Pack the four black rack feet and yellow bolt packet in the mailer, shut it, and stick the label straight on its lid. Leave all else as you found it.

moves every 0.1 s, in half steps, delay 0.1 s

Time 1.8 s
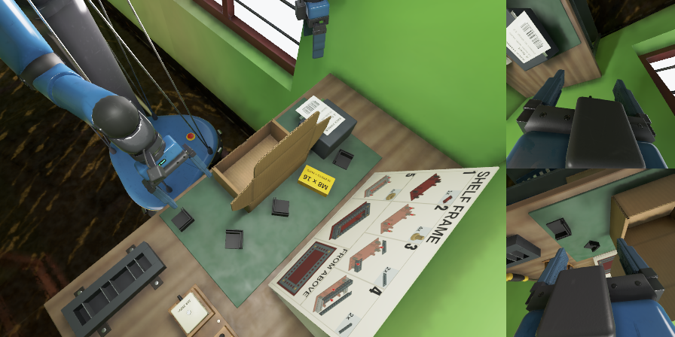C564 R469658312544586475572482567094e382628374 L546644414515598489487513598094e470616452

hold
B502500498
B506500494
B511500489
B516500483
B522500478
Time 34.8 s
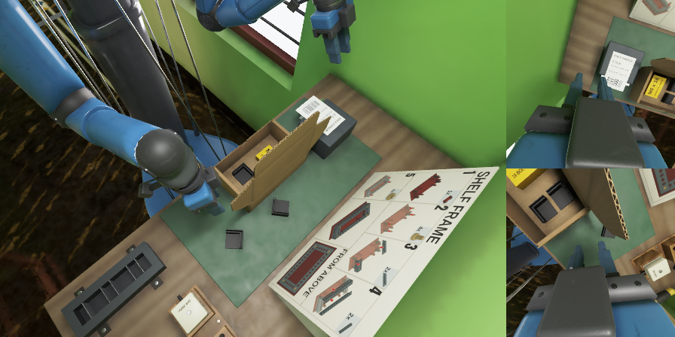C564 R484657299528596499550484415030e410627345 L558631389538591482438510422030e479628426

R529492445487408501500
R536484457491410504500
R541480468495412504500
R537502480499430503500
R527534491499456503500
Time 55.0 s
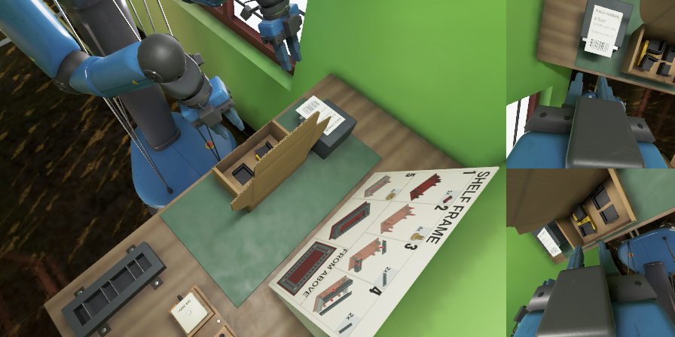C564 R493638339547588503415546474030e404625369 L529642390535590475433505426030e460628455

R499462429560534488500 L469538400493506503500
R499462431562530492500 L473540405492508501500
R503462434563528495500 L484544424
R506462437563526500500 L497544447496504502500
R508462440564524504500 L502528473
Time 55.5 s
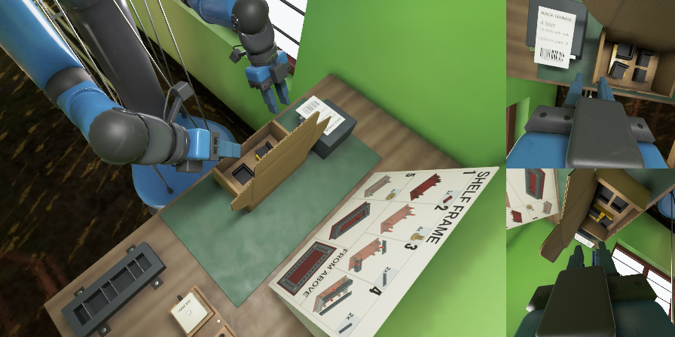C564 R493628319561572534421552532030e408620353 L522653365533589469429501430030e465627448

R511462443565522505500 L501508493
R513464447567518509500 L501500502
R514468455565514510500
R522482476551510509500
R529496497536506509500
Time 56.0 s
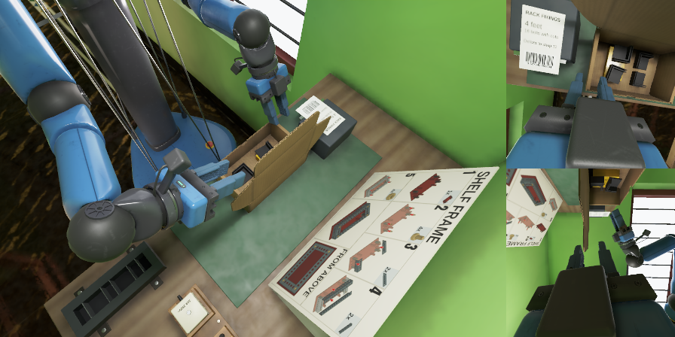C564 R497618303566543561429510570030e415608332 L522657361531589467428500431030e465627447

R521500504519504505500
hold
hold
hold
R512512514501500502500 L506520489
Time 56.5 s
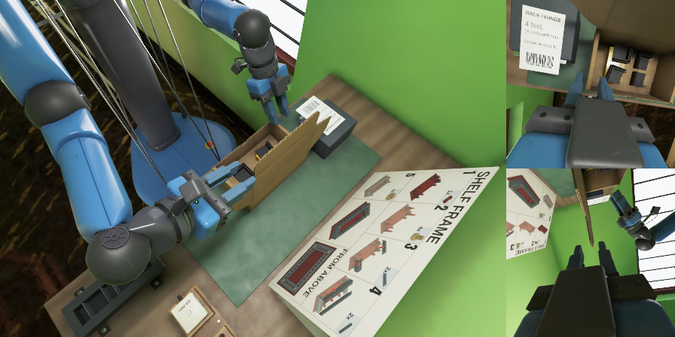C564 R501618304567537565431499572030e417606331 L522657361531589467428500431030e466627447

R529522527502500504500 L513540479
R533524532 L518548480
R531518528501500502500 L517544484
R519510520 L510526492
hold
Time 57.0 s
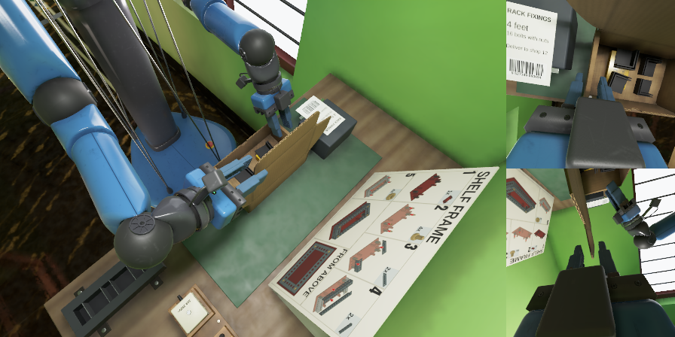C564 R507622310566538565431497572030e419607334 L525666357531589467428500431030e467627444

hold
hold
hold
hold
hold
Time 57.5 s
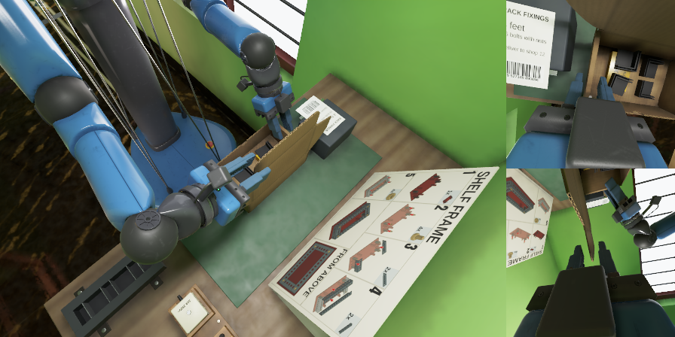C564 R507623310566538565431497572030e419607335 L525667357532589467428500431030e467627444

hold
R500498500
hold
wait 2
R501500502500500500470 L500500500500500500478
hold
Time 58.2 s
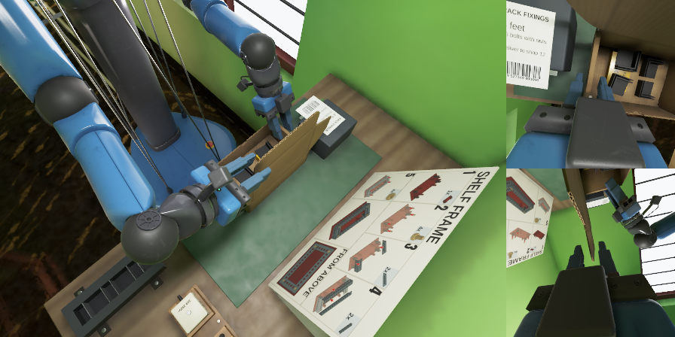C564 R508623310566538565431497572030e419607335 L525667357531589467428500431030e467627444

R500500500
hold
hold
hold
hold
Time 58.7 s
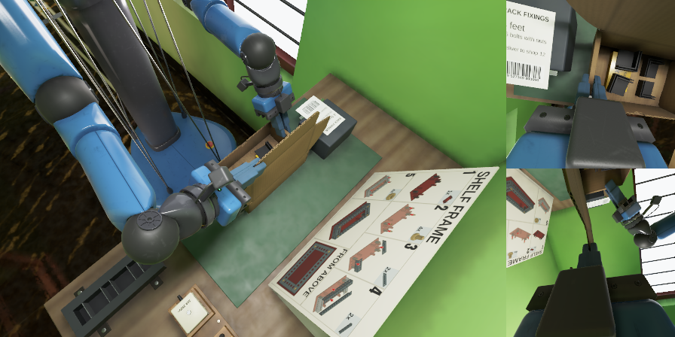C564 R508623310566538565431497572002e419607334 L525667357531589467428500431009e467627444

hold
R497500503492500490500
R492500508477500475500
R488502512464500465500
R486504514459500459500
R488506514456500456500
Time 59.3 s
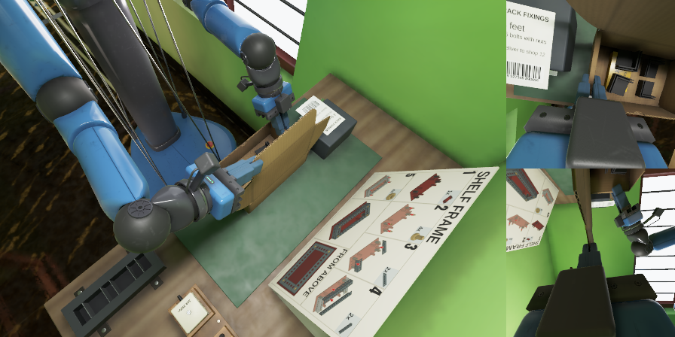C564 R506623312573537558433524570002e413614342 L525667357531589467428500431009e467627444

R489508511453500455500
R491512510453500455500
R490512508454500456500
R490514508454500456500
R492516508454502456500
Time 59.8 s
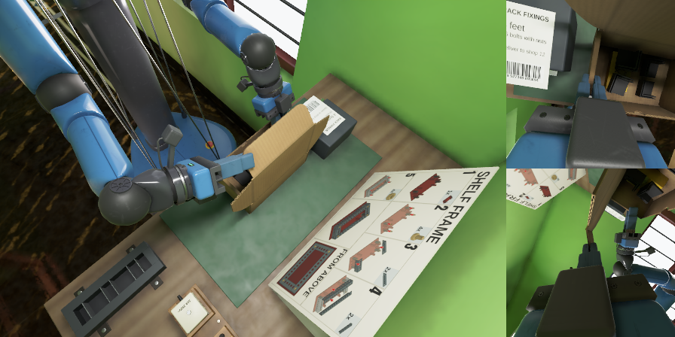C564 R503626315586525545453574548002e404622353 L525667357532589467428500430009e467627444

R494518507456502456500
R497518503454500456500
R499520503454500458500
R499520503454500458500
R500520500454502456500
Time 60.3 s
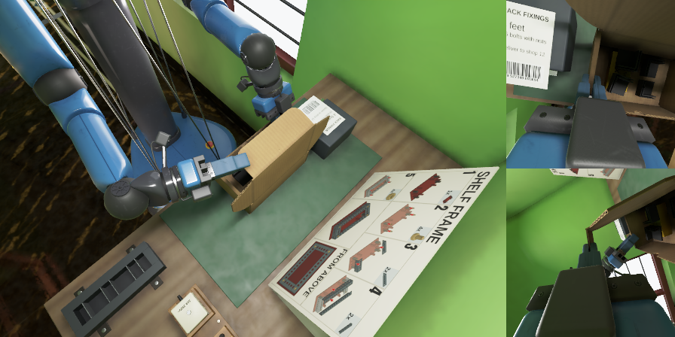C564 R502630317592507538487598514002e400624358 L525667357532589467428500430009e467627444

R504520498454502456500
R505520496454502458500
R507520495454502458500
R507518495457502459500
R508516492460502462500
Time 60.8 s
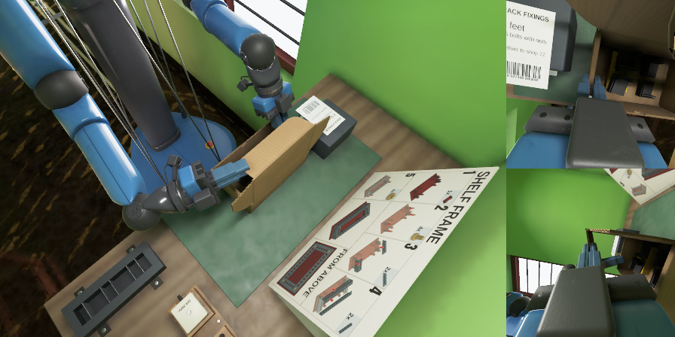C564 R502635316591485540528592472002e403622354 L525667357532589467428500430009e467627444

R505508496
R499496503509502511500
R494488507531500533500
R494484507541500541500
R496482506544500542500
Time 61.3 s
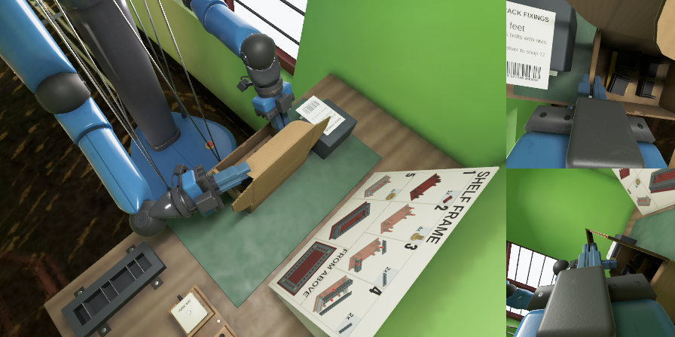C564 R502635316591485540528591471002e402622355 L525667357532589467428500430009e467627444

R497482503544500542500
R498482501544500542500
R500480500544500542500
R502482499543500541500
R503482497540500540500
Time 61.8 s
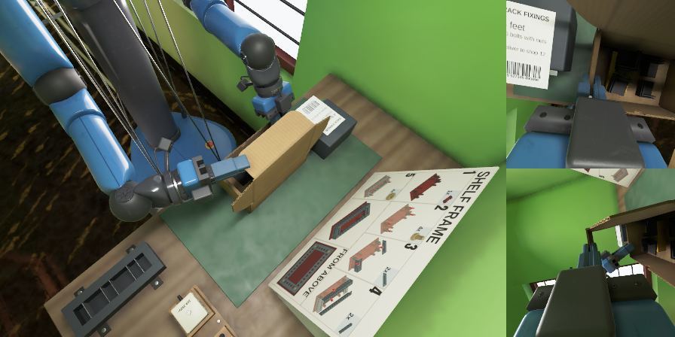C564 R502630317592507538488599512002e400624358 L525667357532589467428500430009e467627444

R503488497529500529500
R501494497514500512500
R500498500
hold
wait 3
R498500501
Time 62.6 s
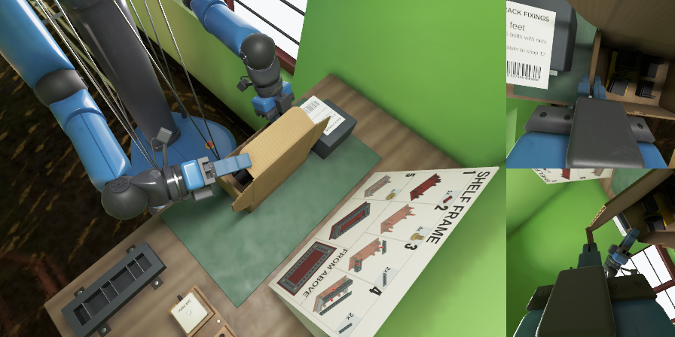C564 R502628316591515539472592529002e401623357 L525667357532589467428500430009e467627444

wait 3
R500500500501500502528 L500500500500500500521
hold
R500500500500500500500
hold
hold
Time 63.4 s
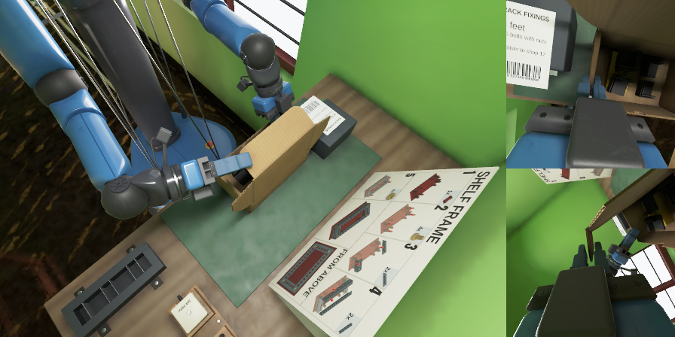C564 R502628316591515539472592529024e401623357 L525667357532589467428500430012e467627444

hold
hold
hold
R485496495 L495486504
R463492483 L488464514
R451492475488496498500 L494448518501512502500
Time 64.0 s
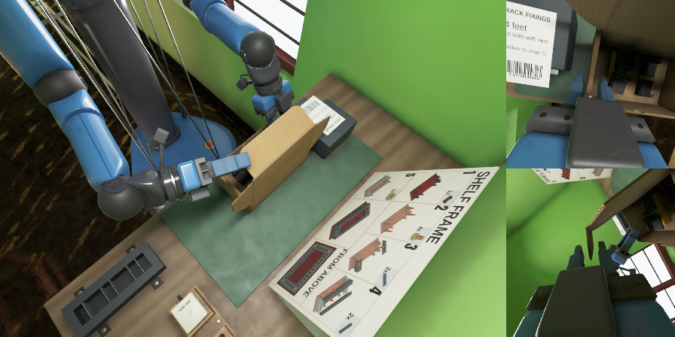C564 R499628314591516539472591529030e399623357 L524664358532589467428500430030e467627445

R450492469465490495500 L515442515504530505500
R465496469445482493500 L541446509503548507500
R486504471432474492500 L562456502501560508500
R498506475426470490500 L573464498497566508500
R501506476426466488500 L573466493494570507500
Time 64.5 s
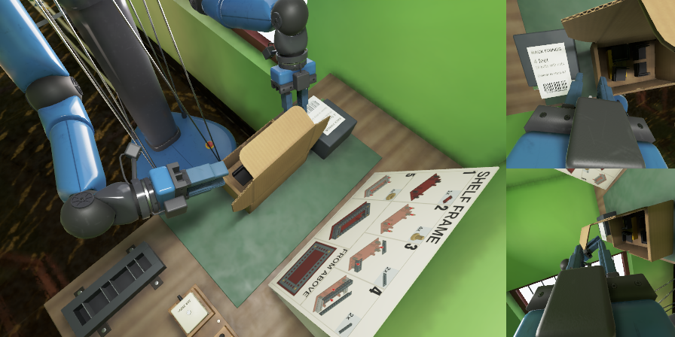C564 R491627307585531544479594474030e401621349 L536650360509590458405495470030e478625438

R501506476427462487500 L566466492489570505500
R499504477430460488500 L558464489484568504500
R497502477432456487500 L548462486482566503500
R497504477436452486500 L539460484479566502500
R500504478437450485500 L525460483477564501500
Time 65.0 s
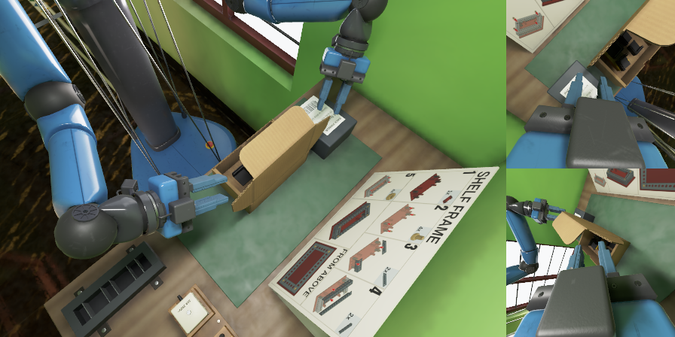C564 R490629300571552548512558419030e408614339 L551640356474583451407492535030e502614428

R500506478439448484500 L515456483473562503500
R500506478442444485500 L501466482476554504500
R500508478444442484500 L488486481481540501500
R505514487453448487500 L482500484487524501500
R513524501466458490500
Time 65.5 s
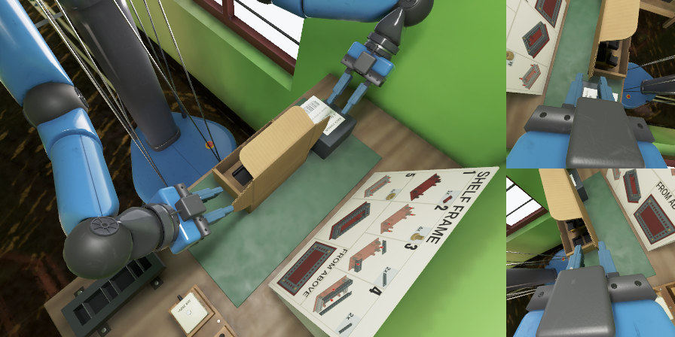C564 R491631295556567548557512418030e414608332 L551634352451573452430500571030e513605422

R515522505478474494500 L497500499
R508510503490490498500
R501502502497498499500 L500500500500500500500
R498500501 L498500501
hold
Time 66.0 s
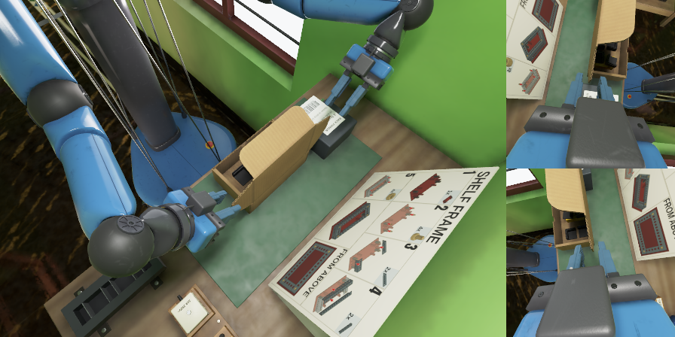C564 R493635295550572548570499428030e418606331 L551634351450572452431501572030e513604422

R505508507 L491508495
R517524519 L481524486499502498500
R524534527500498500500 L474536480499504498500
R527536528 L473538477
R519528520 L481528480
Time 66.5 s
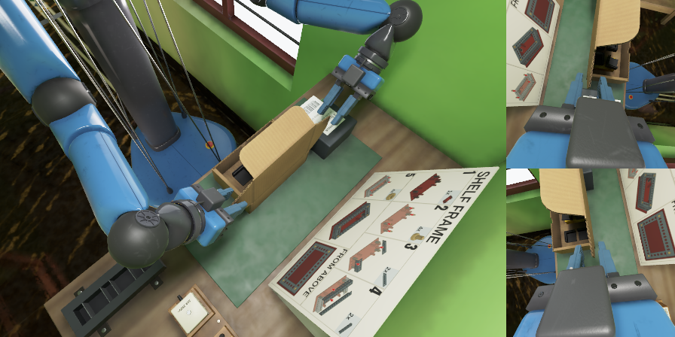C564 R498641300550572548570499429030e419607334 L546641347450572453432501574030e510606421

R508512510 L490512491
hold
hold
hold
hold
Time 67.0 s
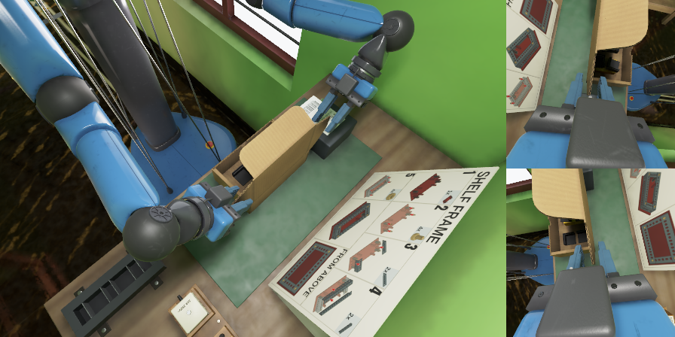C564 R499643301550572548570499429030e419608335 L544643346450572452432501574030e509606420

R500500500500500500470 L500500500500500500470
hold
hold
hold
hold
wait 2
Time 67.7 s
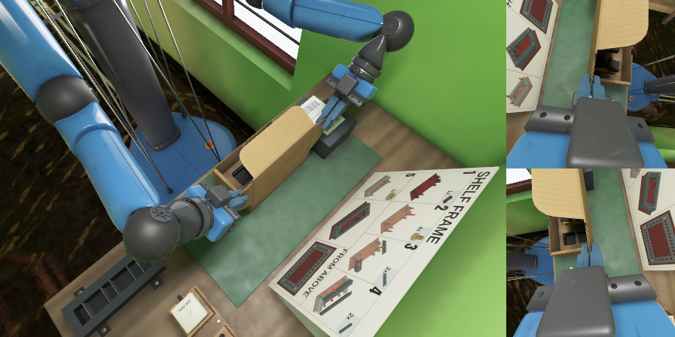C564 R499643301550572548570499429006e419608335 L544643346450572452432501574006e509606420

hold
R498498501500504500500 L499498503500496500500
R495500504500522500500 L495500504498478501500
R492500508500540500500 L492500508498460501500
R490498513500548500500 L488500512500452500500
R491498515502550499500 L487500510501450502500
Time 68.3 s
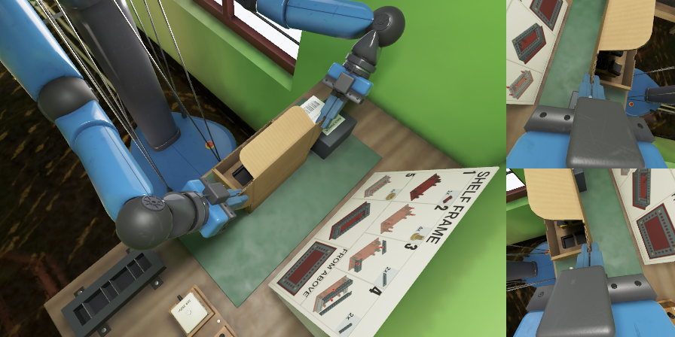C564 R498643302559572537554499416006e413615344 L544643347460572443419502558005e500614427

R495500513502550499500 L487498505499450503500
R498500512500548500500 L486498504498450501500
R499500513500548500500 L486500502500450500500
R500500515500548500500 L486500502501450502500
R500498515502548499500 L485500500501450502500
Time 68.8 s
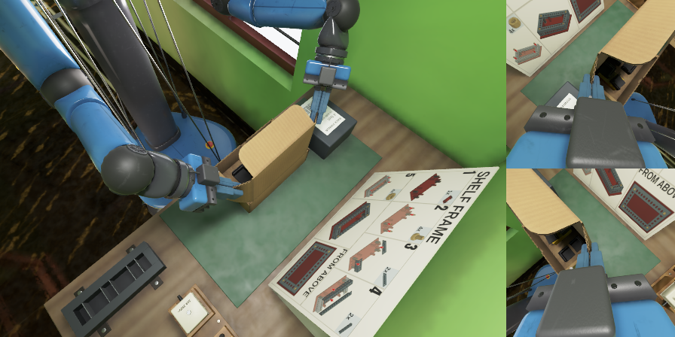C564 R497643306569572506510499401006e403623360 L540643349491572431401501514005e483623437

R502500514501548497500 L486500497500450500500
R504500514499548498500 L485500495498450501500
R506500515500548500500 L485500495498450501500
R506500515500548500500 L487500495500452500500
R508500514500548500500 L488500492500450500500
